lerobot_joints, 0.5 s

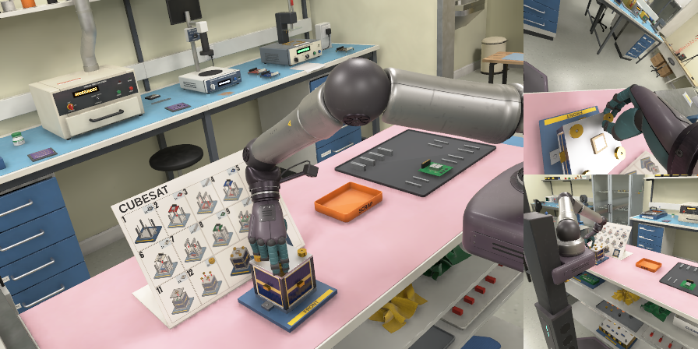R joints -54 72 -50 76 -101 -90 31, 460 308 987, 0 0 -100, -74 67 0, 11, tips 16 33 124, 24 58 125, 5 60 125, -10 42 56, -22 42 51. Torso joints 851. Base. Camera -223 833 1585, 73 -55 -41, -64 -75 -14
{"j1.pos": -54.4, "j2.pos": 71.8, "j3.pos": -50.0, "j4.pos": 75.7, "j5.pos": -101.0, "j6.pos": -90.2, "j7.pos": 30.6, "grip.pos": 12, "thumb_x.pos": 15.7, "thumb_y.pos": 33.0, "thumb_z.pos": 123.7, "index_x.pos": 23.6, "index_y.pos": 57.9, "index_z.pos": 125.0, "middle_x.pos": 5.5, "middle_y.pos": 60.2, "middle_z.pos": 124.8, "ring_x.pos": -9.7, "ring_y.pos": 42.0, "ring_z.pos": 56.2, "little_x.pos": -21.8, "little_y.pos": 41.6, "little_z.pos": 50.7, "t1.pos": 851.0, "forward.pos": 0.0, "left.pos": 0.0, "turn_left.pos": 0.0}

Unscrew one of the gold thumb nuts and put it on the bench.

{"j1.pos": -59.2, "j2.pos": 79.4, "j3.pos": -52.8, "j4.pos": 54.8, "j5.pos": -131.8, "j6.pos": -103.3, "j7.pos": -15.2, "grip.pos": 0, "thumb_x.pos": 15.3, "thumb_y.pos": 53.2, "thumb_z.pos": 116.0, "index_x.pos": 21.6, "index_y.pos": 47.6, "index_z.pos": 121.1, "middle_x.pos": 5.4, "middle_y.pos": 50.7, "middle_z.pos": 120.2, "ring_x.pos": -10.7, "ring_y.pos": 43.0, "ring_z.pos": 55.3, "little_x.pos": -21.5, "little_y.pos": 41.6, "little_z.pos": 50.6, "t1.pos": 850.7, "forward.pos": 0.1, "left.pos": 0.1, "turn_left.pos": 0.0}
